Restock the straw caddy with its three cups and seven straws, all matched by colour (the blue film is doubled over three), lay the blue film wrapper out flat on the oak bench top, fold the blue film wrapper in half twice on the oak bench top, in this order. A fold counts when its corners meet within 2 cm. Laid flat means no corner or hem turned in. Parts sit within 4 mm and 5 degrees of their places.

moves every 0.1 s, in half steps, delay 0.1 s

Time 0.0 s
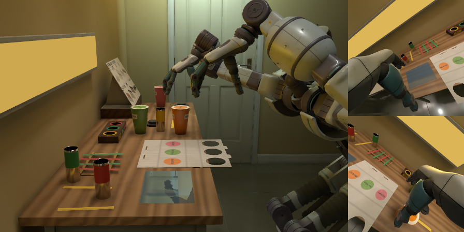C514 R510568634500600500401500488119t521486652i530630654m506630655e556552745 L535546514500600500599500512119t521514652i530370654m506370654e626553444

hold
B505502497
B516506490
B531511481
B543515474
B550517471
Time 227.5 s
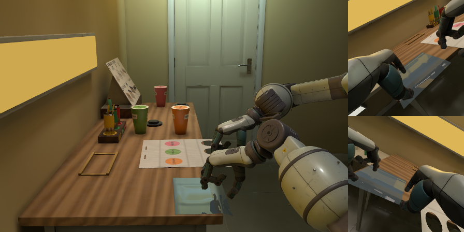C514 R542609521475595483403474500021t521529653i523586655m508555593e629579635 L535613477481595524595524478033t522479653i522405655m509445593e613610357

R494512475494498501500 L533502474518472504500t500493500i500505500e550530484
R495510482496498502500 L523504482512480503500t500498500i500504500
R497508489 L513504491t500501500i500501500
Lt501489498i502513498m500500498
Lt500499500i500502500m500501500
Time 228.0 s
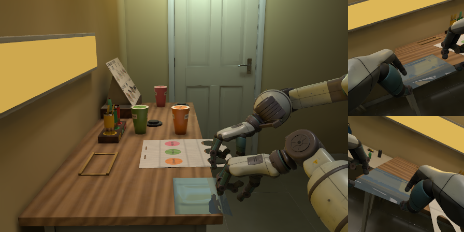C514 R540612516474594479404473499021t521529653i523586655m508555593e627582633 L541613472473591532596528500024t521473653i522412655m509445593e622615355

Lt500496499i500505499
L500502500500500500500t499503501i499495501m500500501
R502506501500500507500 L502504501501500506500
R506512501499500516500 L506510501500500512500
R512520500498500525500 L513518501500500523500t500501500
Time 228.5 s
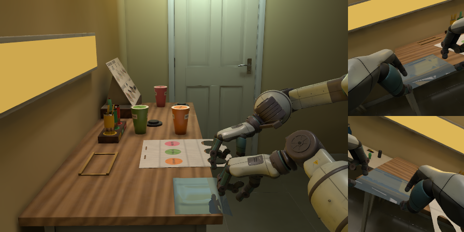C514 R540613516470593479405469499021t521529653i523586655m508555593e630584634 L541614472471590532595531500019t521470653i522414655m509446593e624616354

R514524500499500532500e540528508 L518524502499498535500
R514530500498500537500e545534504 L519528503499498539500
R512532500499500539500e548542502 L519530503501500540500
R510534499501500540500e546546498 L512532503501500540500
R506532499499500539500 L504536500501500540500
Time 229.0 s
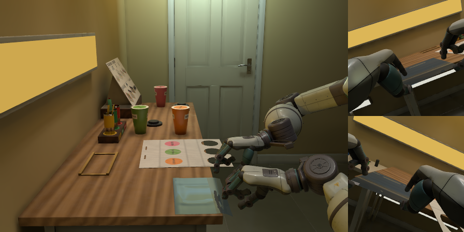C514 R542619516443579479419442500021t521529653i523586655m508555593e641593635 L544620473444577531581559500020t521470653i522414655m509446593e642626352

R496528500499500535500 L497534501500500538500e566532508
R488524500500500531500 L492528502499500532500
R481516500501500522500 L480514502499500521500
R477508500500500512500 L472502499
R478496501 L477492500501500503500
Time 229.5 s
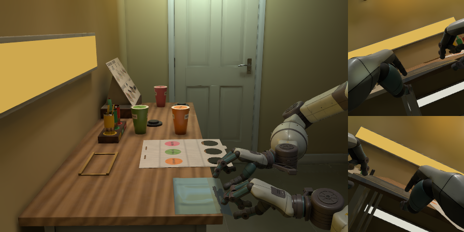C514 R539624516424562479437422499021t521529653i523586655m508555593e646601632 L541625473426560530563578500020t521470653i522414655m509446593e651631355

R484492499499500502500 L486488500
R491492499 L493490500
hold
hold
hold
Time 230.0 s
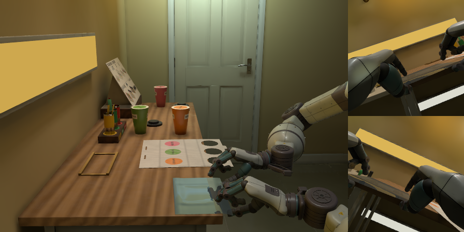C514 R536623516423561479438422500021t521529653i523586655m508555593e645602632 L538623473425559531562578500020t521470653i522414655m509446593e649631356

R500496500t500504500i500497500 L500496500t500496500i500504500
R500492500t500506500i500495500 L500492500t500495500i501506500
R500488500 L498490499t500495500i501506500
R500488500t500505500i501495500 L498490499t500496500i501506500
R498490499t500504500i501495500 L500490500t500496500i501506500
R498490499t500504500i501495500 L500490500t500496500i501506500e490492494
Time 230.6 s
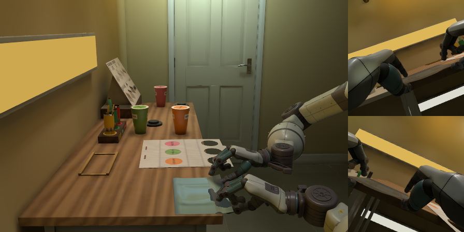C514 R536620516423561479438422500011t522536653i523580655m508555593e645601632 L538621473425559531562578500011t521465653i524421655m509446593e648631355

R500490500t500504500i500495500 L500488500t500496500i501506500e490492494
R499490502t500505500i500495500 L499488502t500496500i500505500
Ri500495500 L499494502t500496500i500505500
Rt500505500i501495500 Lt499495500i500506500
Rt500505500i501495500 Lt500495500i501506500
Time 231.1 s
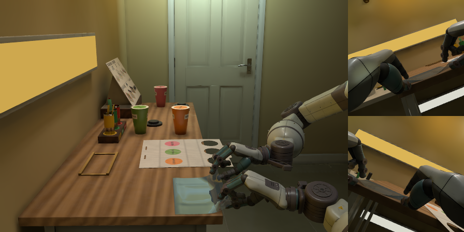C514 R536618516423561479438422500001t522542653i524573655m508555593e644600632 L538619473425559531562578500001t522459653i524430655m509446593e647630355

Rt500505500i501495500 Lt500495500i501506499
Rt499505500i500495500 Lt500495500i501506499
Rt499505500i500495500 Lt500495500i501505499
Rt500505500i501495499 Lt500494500
Rt500506500i501494499 Li500501499
